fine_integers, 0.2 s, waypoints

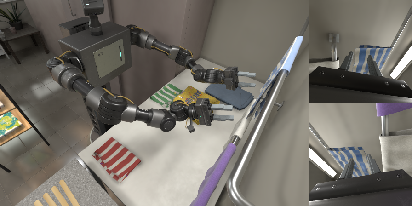R 829 -47 1191, 89 16 42, 42 7 -91, 40. L 848 219 1195, 90 -14 41, -41 0 91, 43. Base. Camera 821 -550 1649, -39 58 -72, 81 59 4
82902,-4685,119130,-9382,7848,-12380,3991,84833,21900,119518,9767,7843,13061,4254,0,0,0

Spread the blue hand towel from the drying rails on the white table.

83216,-4536,119203,-9388,7857,-12373,3991,85085,22393,118672,9333,8022,12651,4254,-1,0,2
